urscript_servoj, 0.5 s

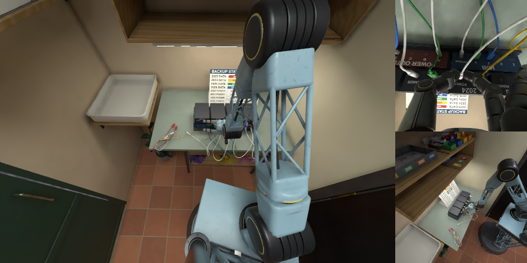R joints -28 37 -4 140 5 -39 -87, 607 223 111, 64 20 -74, -30 96 0, 4, tips 0 -14 175, 30 125 157, 0 13 177, -30 124 158. Torso joints 601. Base. Camera 7 223 899, 53 16 -83, 28 -96 0
servoj([-0.4917, 0.6482, -0.0703, 2.4349, 0.0938, -0.6725, -1.5149])
rq_move(248)
set_thumb([0.000, -0.014, 0.175])
set_index([0.030, 0.125, 0.157])
set_middle([0.000, 0.013, 0.177])
set_ring([-0.030, 0.124, 0.158])
set_torso([0.601])
set_base([0.000, 0.000, 0.0000])

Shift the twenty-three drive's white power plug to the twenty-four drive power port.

servoj([-0.4875, 0.6579, -0.0728, 2.3990, 0.0891, -0.6512, -1.5146])
rq_move(255)
set_thumb([0.000, 0.014, 0.159])
set_index([0.030, 0.127, 0.156])
set_middle([0.000, -0.030, 0.149])
set_ring([-0.030, 0.128, 0.154])
set_base([0.000, 0.000, 0.0003])
